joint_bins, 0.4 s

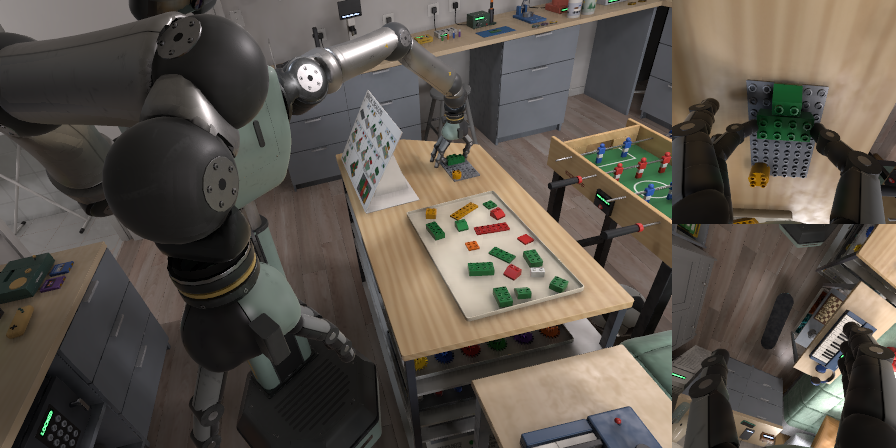R joints 136 12 -146 58 -84 59 26, 631 -263 1284, 0 0 -100, 0 100 0, 126, tips 0 -75 145, 23 74 147, 0 74 147, -23 74 147. L joints 29 95 -104 55 -20 38 -48, 96 839 833, -1 0 -100, 56 83 -1, 57, tips 0 39 144, 23 -79 145, 0 -36 146, -23 -78 145. Torso joints 802. Base. Camera 870 -324 1631, -65 47 -60, 68 71 -17

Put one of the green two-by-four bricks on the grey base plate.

128 127 128 128 128 128 128 255 128 128 128 128 128 128 128 128 128 128 128 128 126 120 122 120 138 129 136 85 128 128 128 128 128 128 128 128 128 128 128 128 128 128 128 128
